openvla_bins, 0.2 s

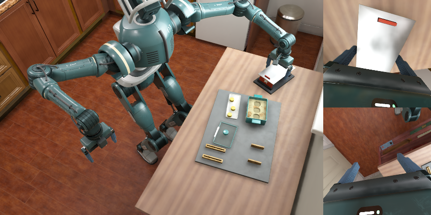R -238 170 1144, 8 60 79, 70 -60 39, 110. L 628 -197 1541, 9 60 80, -61 -60 52, 110. Base. Camera 1221, -8 -60 -79

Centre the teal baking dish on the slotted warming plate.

128 128 128 128 128 128 255 127 124 121 126 128 129 255 128 128 128
